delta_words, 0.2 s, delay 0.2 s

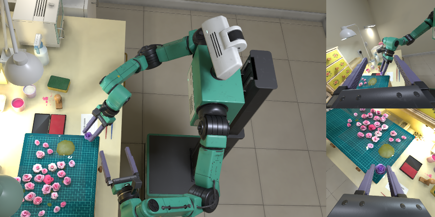R -103 1381 617, -50 78 -38, -61 0 79, 35. L 5 1177 465, -32 7 94, 93 23 30, 80. Camera 1589, 12 87 48, 99 -14 0

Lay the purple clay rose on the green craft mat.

R right 2 down 29 near 30 ccw 3 close 3 L right 0 tipaway 0
